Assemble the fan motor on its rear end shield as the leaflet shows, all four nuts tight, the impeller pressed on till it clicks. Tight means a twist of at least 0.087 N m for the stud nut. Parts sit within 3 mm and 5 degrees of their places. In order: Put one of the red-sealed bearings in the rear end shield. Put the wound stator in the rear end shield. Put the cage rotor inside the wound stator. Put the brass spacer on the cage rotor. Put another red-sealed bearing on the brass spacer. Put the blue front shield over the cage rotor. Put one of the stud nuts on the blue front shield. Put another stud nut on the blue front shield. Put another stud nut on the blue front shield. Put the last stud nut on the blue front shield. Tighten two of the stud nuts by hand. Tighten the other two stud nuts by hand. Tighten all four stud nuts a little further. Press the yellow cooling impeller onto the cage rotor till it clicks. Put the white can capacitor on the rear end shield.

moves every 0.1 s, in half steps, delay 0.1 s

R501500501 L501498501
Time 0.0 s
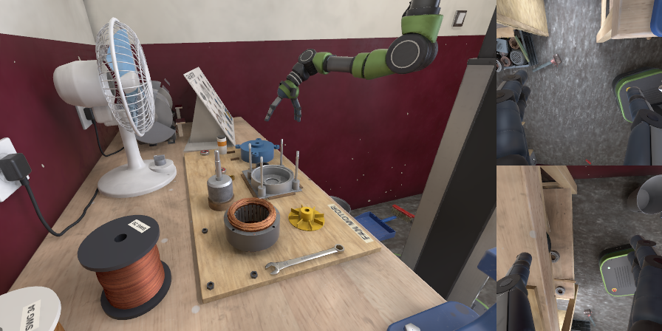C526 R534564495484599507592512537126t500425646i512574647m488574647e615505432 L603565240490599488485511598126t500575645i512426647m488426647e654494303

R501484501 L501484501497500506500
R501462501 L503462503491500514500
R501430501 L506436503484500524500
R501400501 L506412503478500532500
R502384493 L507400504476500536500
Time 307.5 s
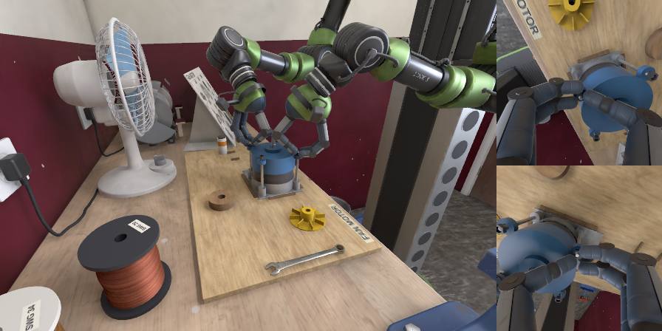C526 R500553388503600497432505574001t500489629i512509631m488505631e553510457 L527554370490599502401490511003t500514629i512496630m488492631e632522383

R506500497500612500500t500517488i500487491m500489492 L494500503500612500500t500496498i500503498m500503498
R507500496500634500500t500524478i500480484m500483485 L493498504500636500500t500495497
R506500494499644501500t500524477i500478483m500484487 L493498504501644501500t500496498i500503498m500504498
R503498494499646501500t500525477i500476482m500487490 L493498504501648501500t500500501i500500501m500502499
R503498497496594501500t500514490i500486492m500494496 L496498504503596503500t500500501i500500501m500501500
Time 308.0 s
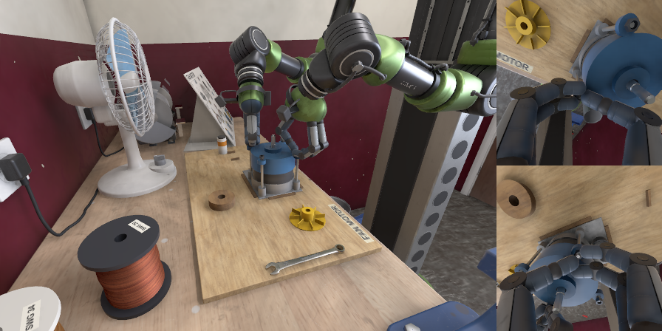C526 R500554387500600497511503599000t500491628i512510631m488497625e563515463 L526554371495600508443491582000t500511627i512499628m488492630e620522380

R504498502496502501500t500500501i500499500m500502500 L499498501501502501500i500499500m500501500
R504498507497418500500t500498500i500501500m500503500 L503500500501418501500t500501500i500499500m500499500
R503498509499372501500t500497500i500502500m500504500 L507500499500370500500
R500500508497358500500t500498500 L508500500501358501500i500499500
R496498507496358498500t500500501m500507502 L508498500500358503500
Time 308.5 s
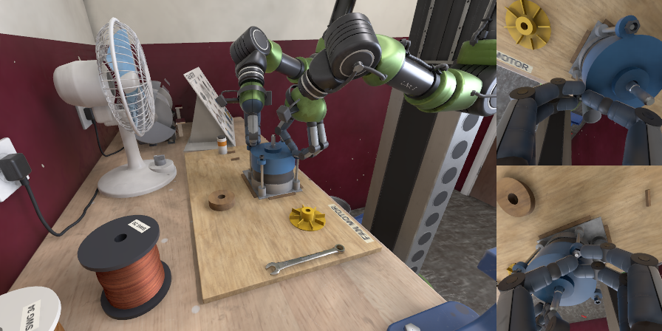C526 R501554388500600497488503599000t500489628i512510631m488499626e564516463 L526554371494600507426491567000t500512627i512498629m488492630e620522380

R496496504497378497500t500503502i500495500m500504505 L506498500500380503500t500502502i500498502m500504501
R497496500497424497500 L503498500498426504500t500499500i500501500m500502499
R500498500499486499500t500499501i500495500 L500498500498484504500
R504500499501552499500t500507495i500493495m500496497 L497500500500550503500t500497499i500503499m500502499
R506500497503602500500t500517486i500485489m500488491 L496500501500600500500
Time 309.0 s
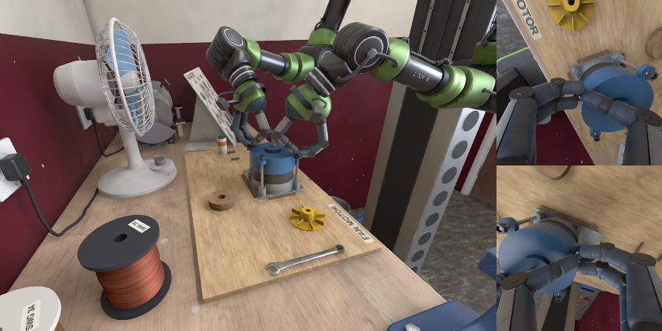C526 R500553388503600496436505576000t500490629i512509632m488504631e553510457 L526554371490600502402490515000t500512628i512498629m488492630e632522383

R507500496500630500500t500524476i500478482m500482484 L493498501500630500500
R504500496499642501500t500524476i500477482m500484487 L493498504500644503500
R503498494499646501500t500525477i500475482m500486490 L491500505503648503500t500498500m500503499
R502498496497618503500t500517487i500482490m500492494 L494500506503620503500
R503498500496532501500t500504497i500495498m500499498 L497500503503530500500t500500501i500496501m500500499
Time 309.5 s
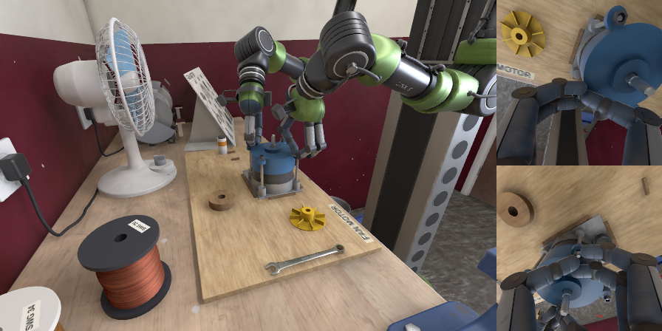C526 R500554387499600497525503597000t500492628i512510631m488496626e565516464 L525554371496600509455490589000t500511627i512500629m488492630e617522379

R503498506497442500500t500499500i500501500m500503500 L503500500500440500500t500504502i500489502m500496500
R503498509499382499500t500497500i500502500m500504500 L504500499500380500500t500505502i500486501m500494500
R500498508497360500500i500503500 L507500499500360500500t500506502m500493501
R497498508496358498500t500499500i500501500m500503500 L510500499500358503500m500494501
R496498504496368498500t500502502i500495500m500505504 L508498500500368503500t500504501m500495501
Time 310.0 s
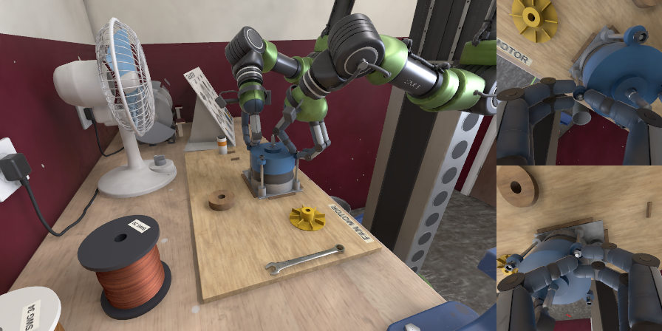C526 R501554388501600497473504596000t500489628i512511631m488500626e562515462 L526554371493600506417491555011t500515629i512487630m488486630e623522381

R497496503497410497500 L504498502500408506500m500499500
R499496501499464499500t500503502i500495500 Lt500502501
R501498499501536499500t500504497i500496497m500498499 L500498500t500501501
R506500497503594500500t500513489i500488491m500490494 L501498501499496501500t500500501m500501500
R507500496501630501500t500512489m500491494
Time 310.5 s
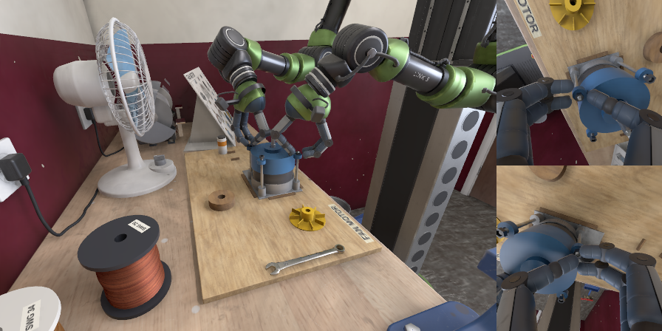C526 R500554388503600496443505582000t500491629i512510632m488503629e554510458 L526554370489599501401489507016t500518630i512485630m488484631e632522383

R507500496499642501500t500513490i500486491m500492495 Lt500499500
R507500496499646501500m500494497
R507500496496632501500t500509495i500489494m500495498 Lt500499500
R508498500496550501500t500503498i500497498m500499499 Lt500499500
R510500505497456500500t500499500i500504501m500501500 Lt500499500
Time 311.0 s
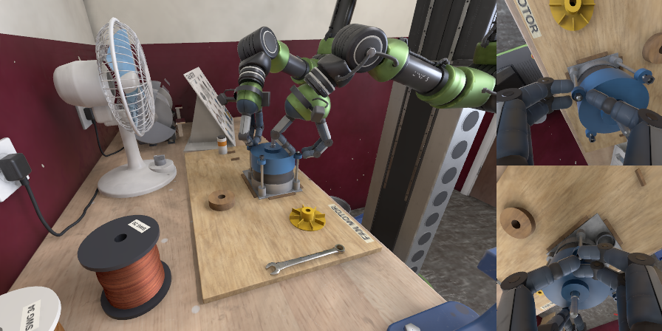C526 R499554386499600496536504593000t500492627i512506630m488498627e567517464 L526554370489599501401489507015t500517630i512485630m488485631e632522383

R510500507500388500500t500498500i500507502m500503500
R508500509500362500500t500497500i500508502m500504500
R504500507499352499500t500496500i500508502m500505500
R497498506497358497500t500493501i500505500m500512502
R497496503497398497500t500495502i500504500m500512503
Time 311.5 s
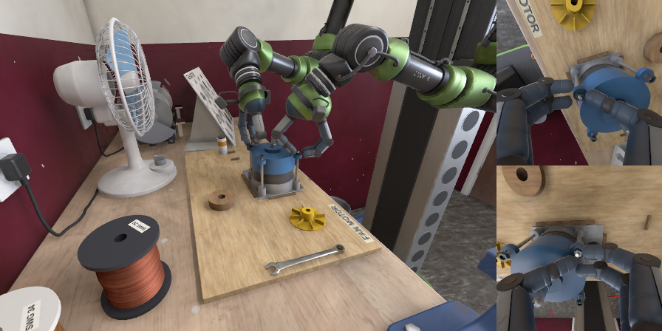C526 R501554388501600497457503590003t500488627i512513631m488503627e560514461 L526554371489599501401489507014t500516630i512485630m488485631e633522383

Ri500503500 L500500500
Ri500501500m500505502
hold
Ri500499500 Lt500501500
Rm500501500
